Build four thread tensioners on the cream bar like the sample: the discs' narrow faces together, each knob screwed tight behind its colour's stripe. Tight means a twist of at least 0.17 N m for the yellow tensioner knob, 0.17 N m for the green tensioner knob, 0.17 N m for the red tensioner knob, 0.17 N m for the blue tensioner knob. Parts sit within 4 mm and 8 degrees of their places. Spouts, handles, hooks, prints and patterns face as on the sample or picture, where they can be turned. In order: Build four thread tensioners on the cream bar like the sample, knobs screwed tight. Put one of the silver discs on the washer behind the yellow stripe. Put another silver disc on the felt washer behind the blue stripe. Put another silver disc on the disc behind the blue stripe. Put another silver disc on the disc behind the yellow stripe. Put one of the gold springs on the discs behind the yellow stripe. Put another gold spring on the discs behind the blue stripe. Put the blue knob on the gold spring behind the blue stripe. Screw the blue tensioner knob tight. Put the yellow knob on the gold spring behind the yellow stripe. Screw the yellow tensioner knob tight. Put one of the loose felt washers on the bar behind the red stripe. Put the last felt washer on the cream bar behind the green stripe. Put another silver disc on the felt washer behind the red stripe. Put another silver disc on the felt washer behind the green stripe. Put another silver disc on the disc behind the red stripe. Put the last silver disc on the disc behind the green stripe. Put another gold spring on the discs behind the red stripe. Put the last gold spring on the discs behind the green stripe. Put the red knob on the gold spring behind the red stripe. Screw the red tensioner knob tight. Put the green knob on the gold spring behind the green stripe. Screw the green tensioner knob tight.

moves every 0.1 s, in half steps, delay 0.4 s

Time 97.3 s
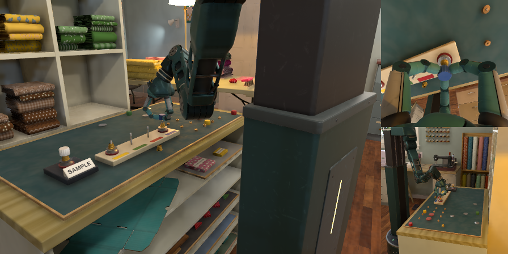C519 R473574490500600500600500508021t500481635i517510636m483510636e504545433

R500506500500524500500m506498497
R499506498500520500500m506498497
R500504500502512499500i495497497m506498497
Rm506498497
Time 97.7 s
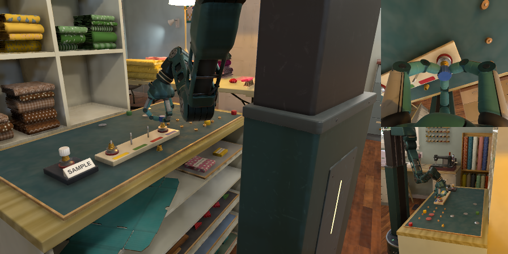C519 R473575490500600500600500499021t500481635i517510636m483510636e505546432

Rm506498497
Rm506499497
R500502500500500500500m505499498
R500502500500506500500t500501499i498499499m502499499
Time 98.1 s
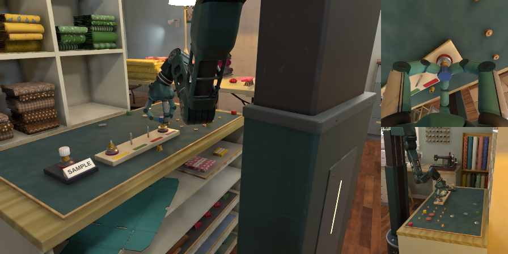C519 R473576490500600500599500485021t500481635i516509635m484510636e505547429

R500502500500514500500t500499500i501500500m500500501
R500502500500514500500t500499500m499500500
R500502500500510500500t500498500i502501500m498501500
R500494500500506500500t500498500i502501500m498501500
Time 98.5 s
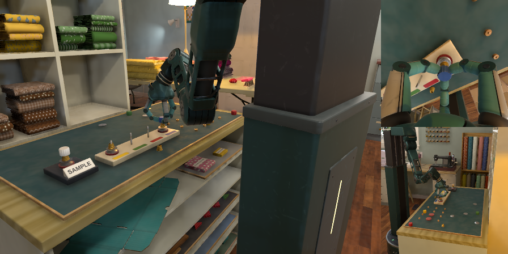C519 R473576490500600500599500483021t500481635i516509635m483510636e505547429

R500482500t500497500i503501500m497501500
R498474501
R500472500
R509480496t500499501i501501501
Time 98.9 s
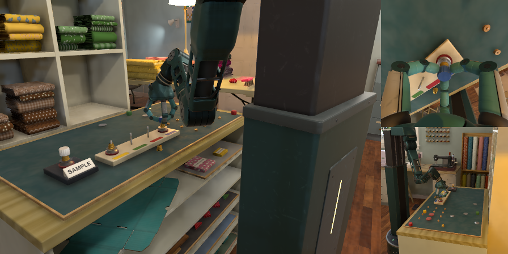C519 R473576490500600500597500474025t500479635i518510635m482510636e505548428

R520492494t500499501
R517506496t500499501m499501501
R509516499
R514514510
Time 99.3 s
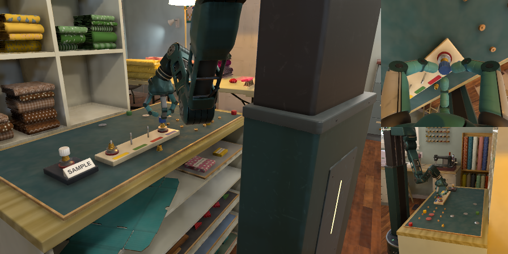C519 R473571490500600501596500474030t500477635i520512635m480512636e504547430

R526508521
R535508506t500499502
R534508478
R508508461
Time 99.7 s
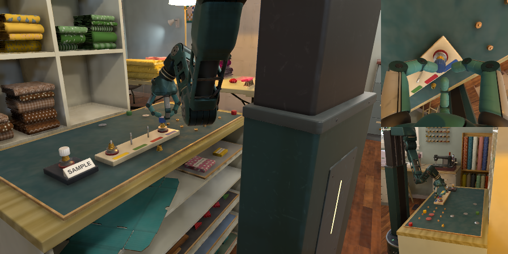C519 R476572489500600501597501474031t500476635i521512636m479512637e506548429

R478508459t500499503
R460506486t500498503
R459506522t500497504
R486506540t500495504
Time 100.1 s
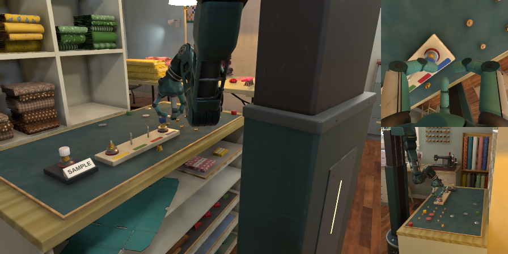C519 R482572488499600501596501474031t500476635i521512636m479512637e508548428

R519506540t500494504
R539506515t500494505
R542508484
R519510464
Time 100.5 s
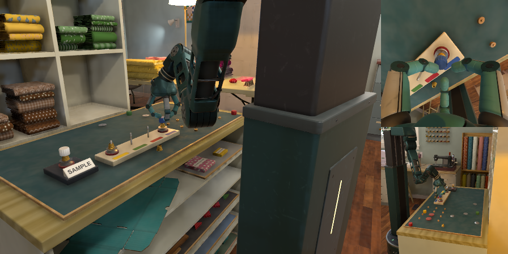C519 R475572488500600501597501474030t500479635i521512636m479512637e506548427

R488510455
R464510478
R456510509496500498500t500498503
R477510534
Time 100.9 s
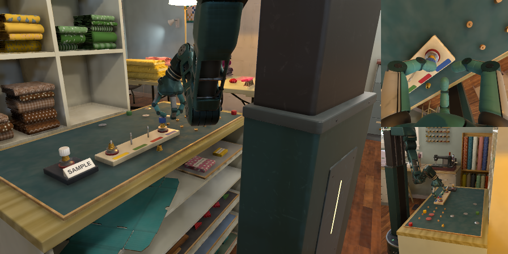C519 R482572489499600501596501474033t500473637i521512636m479512637e508548429

R509508544
R535508525t500495504
R544508495
R527510468
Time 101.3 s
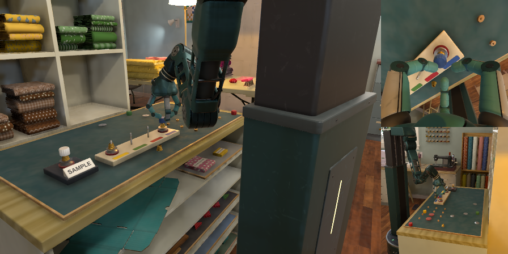C519 R475572487499600500596501473031t500477636i521512636m479512637e506549426

R497510454
R469510470t500499502
R457510499
R471510528
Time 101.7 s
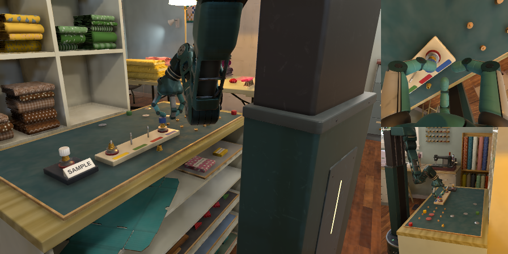C519 R481572490499600501596501474033t500473637i521512636m479512637e508547429

R498508544
R527508530
R545508504
R534508475t500497503
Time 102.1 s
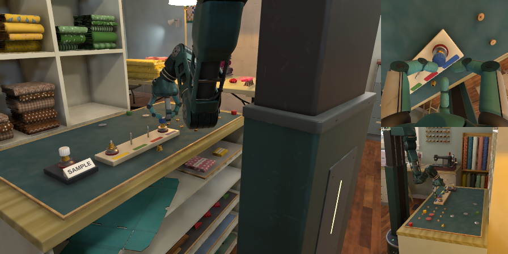C519 R477572486499600500596501473031t500477636i521512636m479512637e506549426

R507510455
R477510465
R456510491t500499502
R464508521
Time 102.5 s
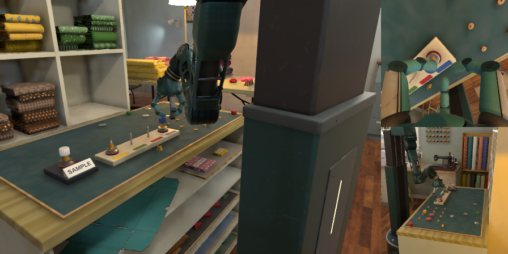C519 R480572491499600500596501474033t500474637i521512636m479512637e508547430

R488508544
R518508536
R542506513t500495504
R538508482
